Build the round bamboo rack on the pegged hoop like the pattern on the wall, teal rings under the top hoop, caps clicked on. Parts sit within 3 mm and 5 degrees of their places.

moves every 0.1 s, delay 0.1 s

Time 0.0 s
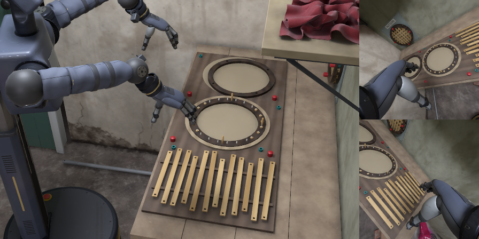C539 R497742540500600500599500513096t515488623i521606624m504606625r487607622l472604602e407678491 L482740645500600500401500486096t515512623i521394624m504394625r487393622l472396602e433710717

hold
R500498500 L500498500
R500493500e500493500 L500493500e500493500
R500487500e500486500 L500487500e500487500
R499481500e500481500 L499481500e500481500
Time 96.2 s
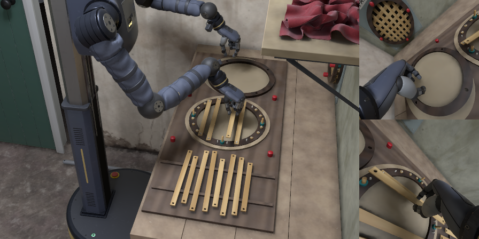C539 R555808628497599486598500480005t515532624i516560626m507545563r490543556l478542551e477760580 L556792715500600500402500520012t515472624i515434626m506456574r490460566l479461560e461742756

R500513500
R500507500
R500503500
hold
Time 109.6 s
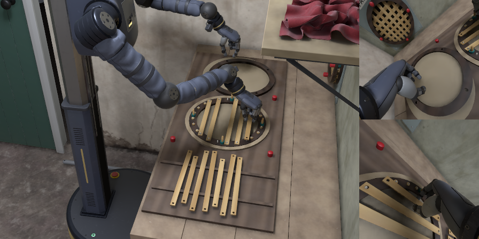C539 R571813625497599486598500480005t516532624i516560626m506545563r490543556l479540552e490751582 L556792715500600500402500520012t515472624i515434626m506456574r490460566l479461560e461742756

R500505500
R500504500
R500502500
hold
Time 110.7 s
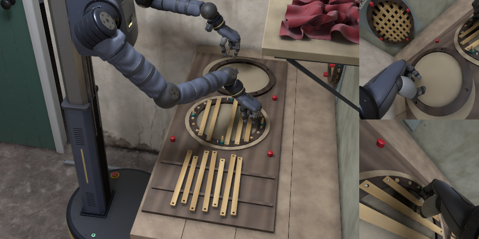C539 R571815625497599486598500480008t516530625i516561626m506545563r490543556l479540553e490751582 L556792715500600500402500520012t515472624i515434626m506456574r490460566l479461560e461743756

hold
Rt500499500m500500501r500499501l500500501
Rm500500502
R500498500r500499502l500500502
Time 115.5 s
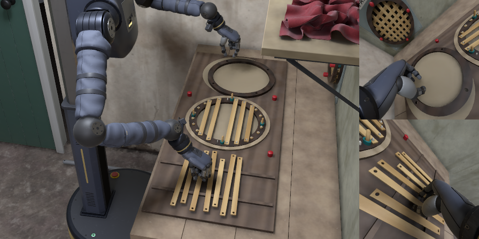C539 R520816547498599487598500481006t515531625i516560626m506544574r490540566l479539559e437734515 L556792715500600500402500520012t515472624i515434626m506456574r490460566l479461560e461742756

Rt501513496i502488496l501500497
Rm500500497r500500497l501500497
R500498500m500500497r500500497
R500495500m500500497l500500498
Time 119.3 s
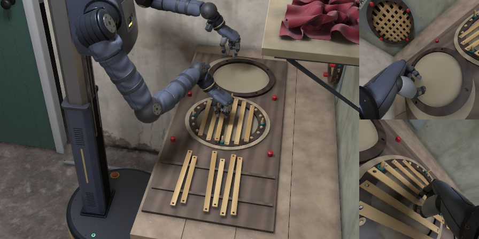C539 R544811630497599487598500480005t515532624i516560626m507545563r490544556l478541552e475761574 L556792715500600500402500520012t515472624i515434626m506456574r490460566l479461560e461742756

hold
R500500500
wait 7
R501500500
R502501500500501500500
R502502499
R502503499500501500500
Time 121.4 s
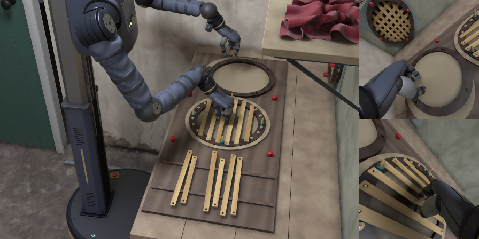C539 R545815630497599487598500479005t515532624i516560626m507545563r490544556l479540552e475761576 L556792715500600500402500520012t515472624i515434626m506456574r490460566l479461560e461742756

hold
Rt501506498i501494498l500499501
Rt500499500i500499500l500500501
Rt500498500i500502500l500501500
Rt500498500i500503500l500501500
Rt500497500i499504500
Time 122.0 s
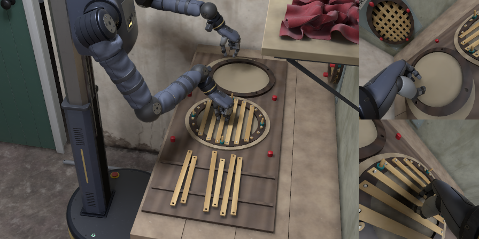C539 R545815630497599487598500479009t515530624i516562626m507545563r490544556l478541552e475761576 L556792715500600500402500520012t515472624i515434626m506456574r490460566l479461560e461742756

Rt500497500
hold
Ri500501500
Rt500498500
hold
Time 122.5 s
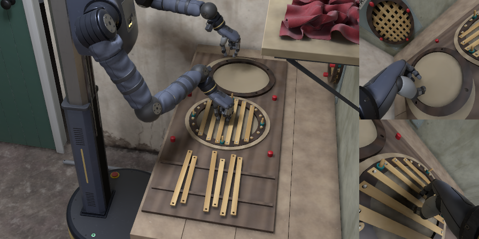C539 R545815630497599487598500479012t515528624i516565626m507545563r490544556l478541553e475761576 L556792715500600500402500520012t515472624i515434626m506456574r490460566l479461560e461742756

R499498500
R499494500t500497501
R499489496
R498483491
R496480481t500502500i500501500m500500502r500500503l501499502
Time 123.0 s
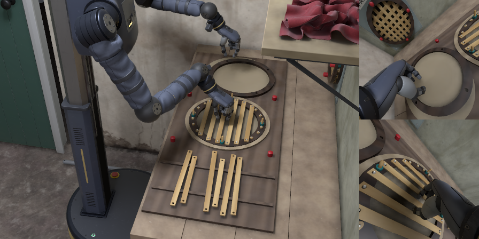C539 R545812629497599486598500479015t515525625i516565626m507545563r490544556l478541553e474761573 L556792715500600500402500520012t515472624i515434626m506456574r490460566l479461560e461742756

R494479470500499500500i500500499m500499507r500498506l501499504e496496469
R492481461m500499505r500496505e492495461
R490485454m500499507r500498505e487494458
R489490451500499501500i499500500m500500505r500500502l500500502e482492457
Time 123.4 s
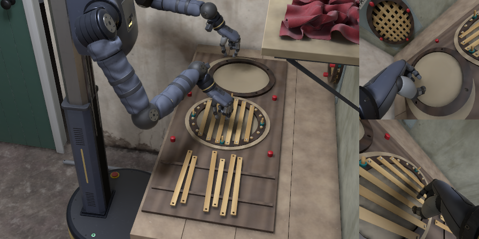C539 R542803615498599487598500480012t515527625i516565625m507544568r490541561l479539556e471759558 L556792715500600500402500520012t515472624i515434626m506456574r490460566l479461560e461743756

R490493450m500500505r500500502e480489457
R490497450500499500500r500500502l500500502e478486458
R489500449r500500502e477484458
R489502449500499500500r500500502
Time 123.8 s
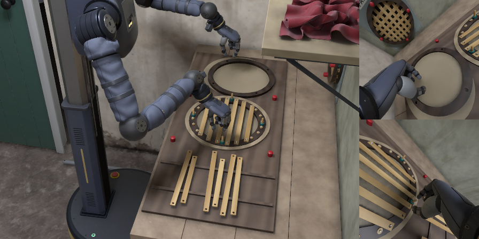C539 R538801593498599487598500481012t515528625i515566625m507544573r490541564l478539558e461753539 L556792715500600500402500520012t515472624i515434626m506456574r490460566l479461560e461742756

R489504449l501500501
R490505449499499500500
R490507449
R489509451500499500500
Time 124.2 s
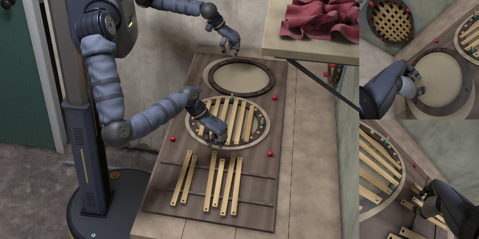C539 R533802571498599486598500483012t515528625i515566625m507544573r490541566l479539559e450744524 L556792715500600500402500520012t515472624i515434626m506456574r490460566l479461560e461743756

R490510452e480473474
R492511458500499500500
R493511467
R495510479
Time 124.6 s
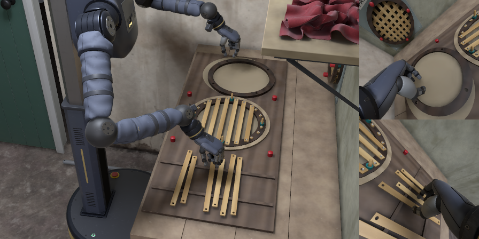C539 R529807551498599486599500484012t515528625i515566625m507544573r490541566l479539559e443734515 L556792714500600500402500520012t515472624i515434626m506456574r490460566l479461560e461743756

R498507490
R499505497
hold
hold
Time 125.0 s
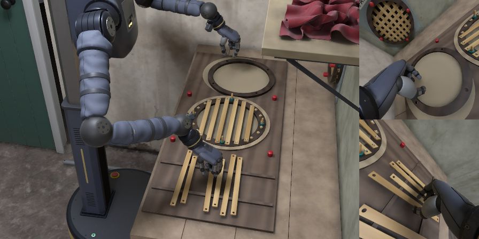C539 R528810547498599486599500484012t515528625i515566625m507544573r490541566l479539559e442734515 L556792715500600500402500520012t515472624i515434626m506456574r490460566l479461560e461743756

hold
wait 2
R500503500500499500500
R499506500
R499510500500499500500
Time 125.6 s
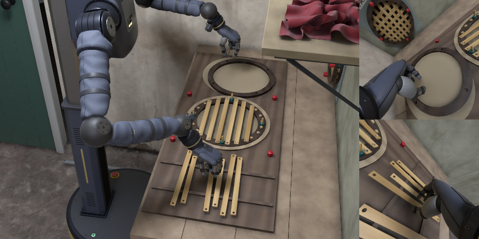C539 R528811547498599486599500485012t515528625i515566625m507544573r490541566l479539559e442734515 L556792715500600500402500520012t515472624i515434626m506456574r490460566l479461560e461743756

R500511500
R500510500
R501507501
hold
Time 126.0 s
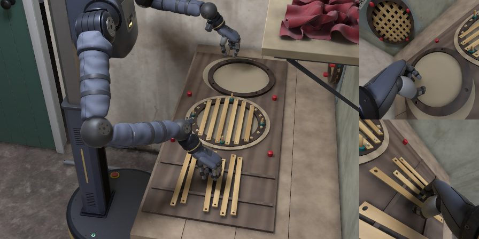C539 R528815547498599486599500485012t515528625i515566625m507544573r490541566l479539559e442736516 L556792715500600500402500520012t515472624i515434626m506456574r490460566l479461560e461743756

hold
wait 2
Rt500505500i501496500
Rt500506500i501495500
Rt500506500
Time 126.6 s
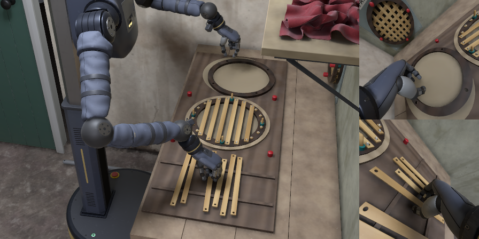C539 R529816547498599486599500485009t515530625i515564625m507544574r490541566l479539559e442736516 L556792715500600500402500520012t515472624i515434626m506456574r490460566l479461560e461743756

Rt499506499i500495500
Rt500505499i500496499
Rt501508497i501492497m500500498r500500498l500500498
Rt501512496i502488496m500500497r500500497
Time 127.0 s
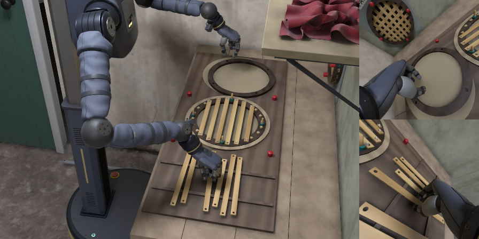C539 R529815547498599486599500485005t515533625i515562626m507544574r490541566l479539559e442736516 L556792715500600500402500520012t515472624i515434626m506456574r490460566l479461560e461743756

Rl501500497
Rt501512496m500500497r500500497
R500497500i502488496m500500497r500500497l501500498
R500492500m500500497l500500498
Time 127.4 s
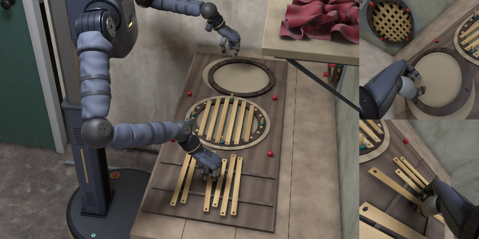C539 R529815547498599486599500485004t515534624i516562625m507544570r490540562l479539556e442736516 L556792715500600500402500520012t515472624i515434626m506456574r490460566l479461560e461743756

R500484500t501511497m500500497r500500497l500500498
R500478501500499500500
R501476504500497500500m500500497r500501497l500501498
R502477509500495500500
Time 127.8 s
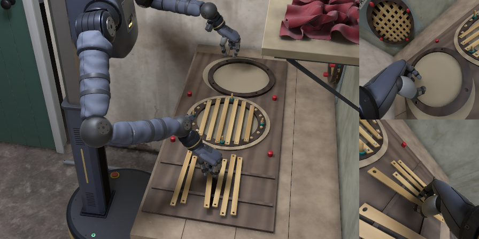C539 R529808547499599486599500487004t515533624i516561625m507544567r490540559l479540554e442732514 L556792715500600500402500520012t515472624i515434626m506456574r490460566l479461560e461743756

R504483517500491501500m500500497l500501498
R506490524500487501500m500501498r499501498
R507496530500483500500e512501502
R508499532500481500500m500501499l500501499
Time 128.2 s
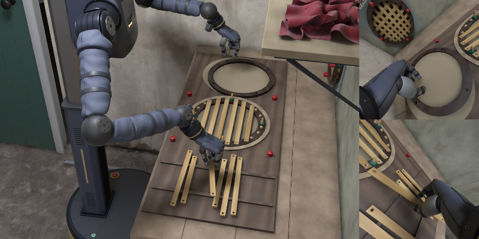C539 R531802556500599486600500502005t515533624i516561625m507545564r490542557l479541552e446731514 L556792715500600500402500520012t515472624i515434626m506456574r490460566l479461560e461743756

R508500533501481500500
R508500533501482500500r500502499
R508500533500482500500
R508500533500481500500
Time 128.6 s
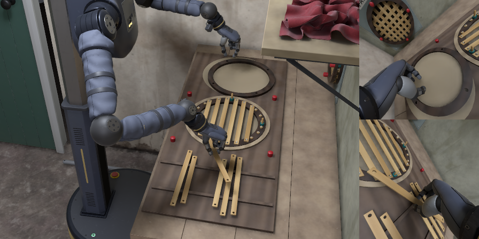C539 R534802570504599486595500530005t515533624i516561625m507545563r490543556l478542551e452734517 L556792715500600500402500520012t515472624i515434626m506456574r490460566l479461560e461742756

R508500533501481500500
R508499532501481500500
R508499532500481500500
R508500533500481500500
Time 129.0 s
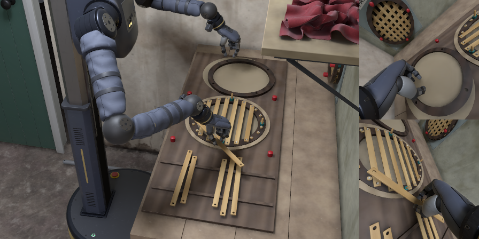C539 R538802585508599488583500556005t515533624i516561625m507545563r490543556l478542551e461735520 L556792715500600500402500520012t515472624i515434626m506456574r490460566l479461560e461742756

R508500533500481500500t502512497
R509500532501482500500e527497511
R509500532501482500500
R508499533500481500500
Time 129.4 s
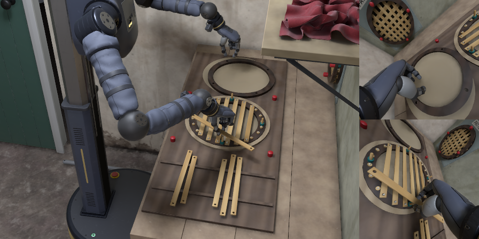C539 R541802599511599491564500577005t516533625i516561625m507545563r490543556l478542551e473735526 L556792715500600500402500520012t515472624i515434626m506456574r490460566l479461560e461742756

R508499533500481500500
R508500532501481500500
R508501531501482500500
R507502529500483499500
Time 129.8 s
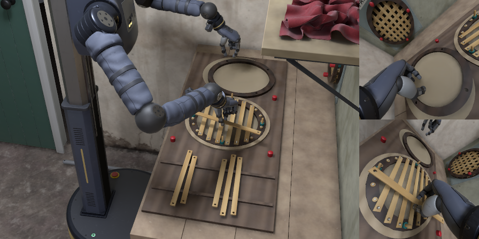C539 R545802614513599495539500592005t516533625i516561625m507545563r490543556l478542551e485734534 L556792715500600500402500520012t515472624i515434626m506456574r490460566l479461560e461742756

R506506524500486499500
R504510518500490500500
R502514510500495500500
R501515504500498500500
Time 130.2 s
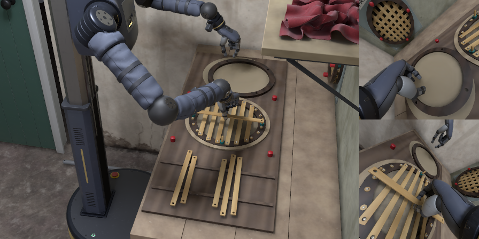C539 R547805623514599497521500598005t516533625i516561625m507545563r490543556l478542551e490735542 L556792715500600500402500520012t515472624i515434626m506456574r490460566l479461560e461742756

R500513500
R499508500
hold
R500501500
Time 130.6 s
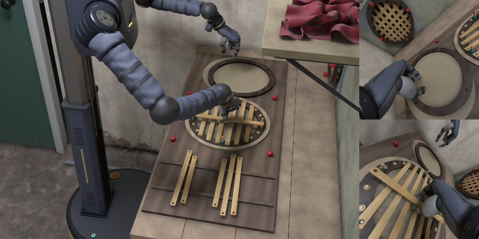C539 R547810624514599497520500598005t516533625i516561625m507545563r490543556l478542551e490737543 L556792715500600500402500520012t515472624i515434626m506456574r490460566l479461560e461742756

hold
hold
Rl501499501
hold
hold
Rl501499501
hold
Rl501499501
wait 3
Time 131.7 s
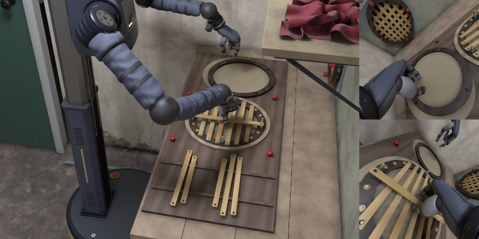C539 R547810624514599497520500598005t516533625i516561625m507545563r490544556l479540552e490737544 L556792715500600500402500520012t515472624i515434626m506456574r490460566l479461560e461742756

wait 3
R500500500
R501502501500500499500
R501504502
R501505502
R500506501
R500506501
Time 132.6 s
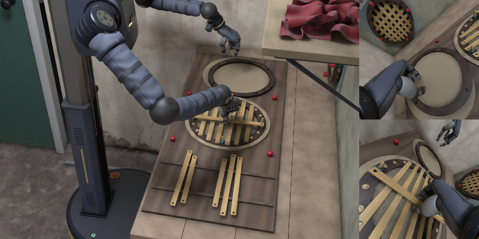C539 R548812624515599497520500598005t516533625i516561625m507545563r490544556l479540552e490738545 L556792715500600500402500520012t515472624i515434626m506456574r490460566l479461560e461742756

R500504500
R500503500
hold
hold
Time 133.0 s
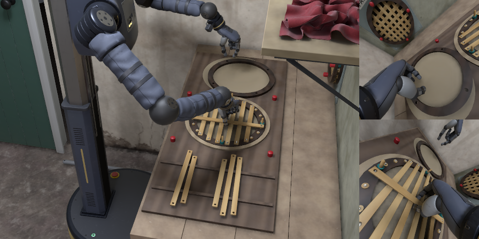C539 R548814625515599497520500598005t516533625i516561625m507545563r490544556l479540552e490739546 L556792715500600500402500520012t515472624i515434626m506456574r490460566l479461560e461742756

hold
Rt501506498i501494498l500500501
Rt500499500i500499500l500500501
Rt500498500i500501500l501500500
Rt500498500i500503500l501500500
Rt500497500i500504500
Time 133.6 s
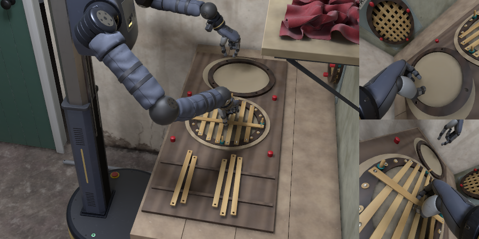C539 R548814625515599497520500598008t516530625i516563625m507545563r490544556l479540552e490738546 L556792715500600500402500520012t515472624i515434626m506456574r490460566l479461560e461742756

Rt500498500i500503500
Rt500498500i500501500m500499503r500498502l500500502
Rm500498507r500499503l500499503
R500498500i499500500m500498507r500498507l500499503
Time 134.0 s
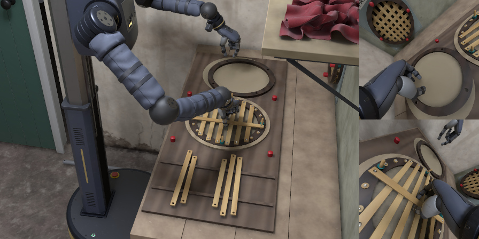C539 R548814625515599497520500598011t515528625i516565625m507544566r490542558l479539554e490738545 L556792715500600500402500520012t515472624i515434626m506456574r490460566l479461560e461742756

R499494500500501500500m499499506r500500504l501499503
R499489497500502500500m499500505r500499503
R499484492500504500500m500500502r500500502l500500502
R498482486500508500500m500500502l500500502
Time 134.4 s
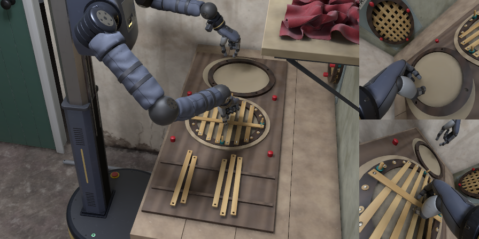C539 R548809623515599497524500597011t515528625i515566625m506543573r490541562l479538557e489737543 L556792715500600500402500520012t515472624i515434626m506456574r490460566l479461560e461742756

R497482478500512500500m500501502r500500502e489491477
R495484472500515500500r500500502
R495487468500517500500l500501501
R494491467500519500500r500499501
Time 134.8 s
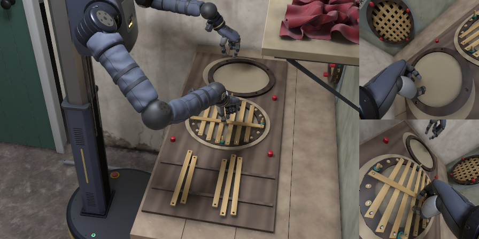C539 R546802612514599494544500590011t515528625i515566625m506544574r490541565l479538559e482734532 L556792715500600500402500520012t515472624i515434626m506456574r490460566l479461560e461743756

R495494466500519500500r500499501
R495497466500519500500
R495499466500519500500
R495500466500519500500
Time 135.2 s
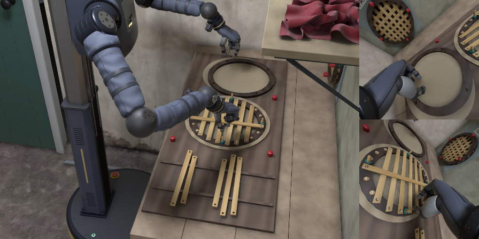C539 R544800596512599490568499573011t515528625i515566625m506544574r490540566l478539559e471735524 L556792715500600500402500520012t515472624i515434626m506456574r490460566l479461560e461743756

R495500466500519501500
R495501466500519501500
R494502466500519500500
R494504466500519500500
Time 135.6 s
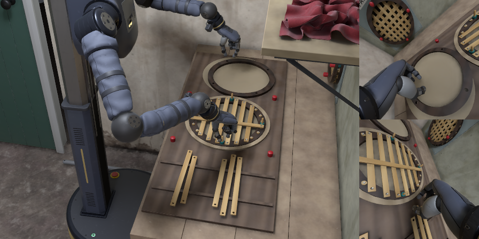C539 R542801581508599488586500551011t515528625i515566625m506544574r490540566l478539559e461735520 L556792715500600500402500520012t515472624i515434626m506456574r490460566l479461560e461743756

R495505467500518500500
R495505467500518500500
R495506466499519500500
R495506466499519500500e488497495
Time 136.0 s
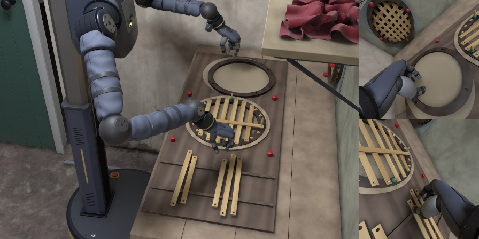C539 R540803568504599487596500528011t515528625i515566625m506544574r490540566l478539559e455735518 L556792715500600500402500520012t515472624i515434626m506456574r490460566l479461560e461743756

R495506466500519500500
R495506466500519500500
R496507467500518500500
R496508471500516500500
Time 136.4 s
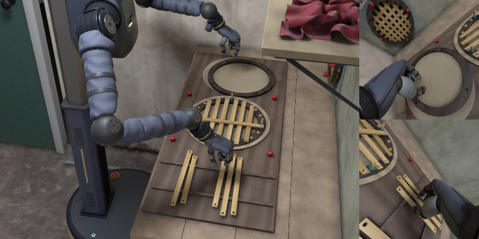C539 R538806552500599486600500496011t515528625i515566625m506544574r490540566l478539559e449734516 L556792715500600500402500520012t515472624i515434626m506456574r490460566l479461560e461743756

R497509478500512500500
R498508486499508501500
R499507493499504501500
R500505497500501500500
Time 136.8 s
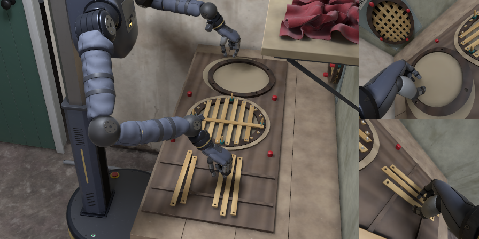C539 R537809545497599486599500483011t515528625i515566625m506544574r490540566l478539559e448734516 L556792715500600500402500520012t515472624i515434626m506456574r490460566l479461560e461743756

R500502499
hold
hold
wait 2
R500503501500502500500
